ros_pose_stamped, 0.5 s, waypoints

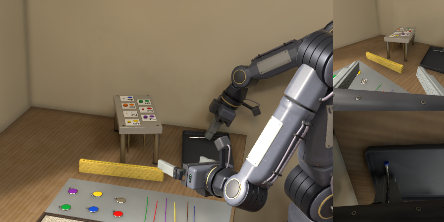R 561 11 19, 31 27 -91, -73 68 -5, 3. L 316 375 140, 97 -17 -17, -20 -97 -15, 110. Camera -488 1219 760, 66 -64 -39, -68 -73 6
right_pose: {position: {x: 0.5607, y: 0.0113, z: 0.0192}, orientation: {x: -0.394, y: 0.894, z: 0.061, w: 0.202}}
right_gripper: {position: 0.0029}
left_pose: {position: {x: 0.3159, y: 0.3748, z: 0.1402}, orientation: {x: 0.754, y: -0.125, z: 0.645, w: 0.007}}
left_gripper: {position: 0.1100}

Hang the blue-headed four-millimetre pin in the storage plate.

right_pose: {position: {x: 0.5956, y: 0.0446, z: 0.1257}, orientation: {x: -0.607, y: 0.745, z: -0.044, w: 0.272}}
right_gripper: {position: 0.0003}
left_pose: {position: {x: 0.3160, y: 0.3747, z: 0.1403}, orientation: {x: 0.754, y: -0.125, z: 0.645, w: 0.007}}
